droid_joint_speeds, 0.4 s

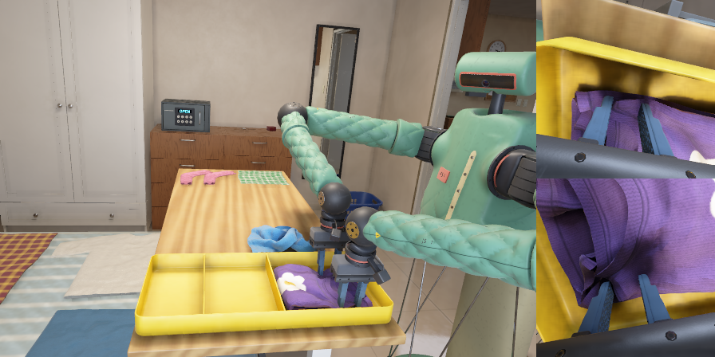R joints 98 17 -109 116 -92 66 8, 576 133 24, 0 10 -99, 100 1 0, 33. L joints 100 66 -113 131 85 -71 -25, 568 278 24, 1 -10 -99, 100 0 1, 32. Torso joints 617. Base. Camera 915 1011 546, -16 -95 -28, -99 15 7

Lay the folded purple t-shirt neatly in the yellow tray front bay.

[-0.01, 0.00, 0.01, -0.02, 0.02, 0.00, -0.03, 0.75, 0.00, 0.00, 0.01, -0.01, 0.00, 0.00, -0.01, 0.74, 0.000, 0.000, 0.000, 0.000]
